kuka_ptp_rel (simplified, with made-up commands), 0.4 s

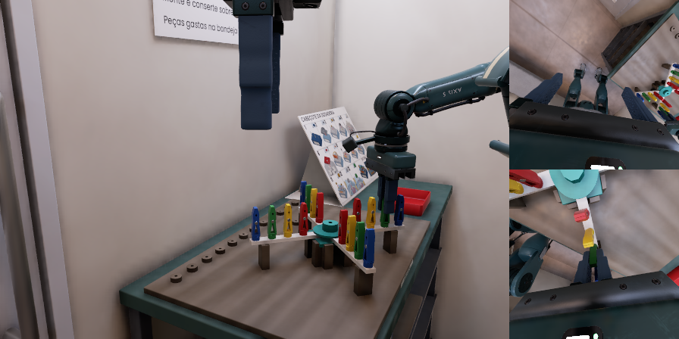R joints 72 122 -85 135 -91 76 -5, 198 -453 116, 0 -1 -100, 33 -94 1, 11. L joints 141 14 -118 88 -40 84 -121, 414 36 362, 0 0 -100, 0 -100 0, 110. Torso joints 456. Base. Camera 386 373 387, 10 -97 -23, -99 -10 -1

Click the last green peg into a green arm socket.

R: PTP_REL {A1 0.46, A2 1.10, A3 2.39, A4 0.77, A5 1.95, A6 1.89, A7 -0.36}
R: GRIP(26.3)
L: PTP_REL {A1 0.28, A2 0.60, A3 -0.01, A4 0.75, A5 -0.05, A6 -0.22, A7 0.10}
